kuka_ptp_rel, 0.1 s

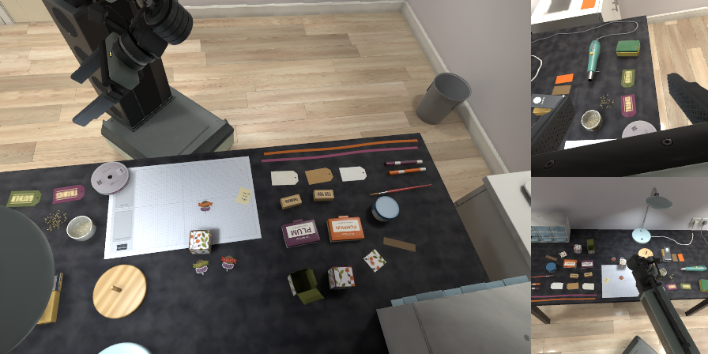R joints 27 31 -55 -98 -84, 418 -417 350, -49 -66 -57, -81 59 0, 110. Torso joints 745. Camera 958 -567 855, -22 41 -88, 81 59 7

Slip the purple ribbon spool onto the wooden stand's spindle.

PTP_REL {A1 -0.01, A2 0.0, A3 -0.11, A4 -0.02, A5 -0.01}
SET_torso({t1 -10.5})
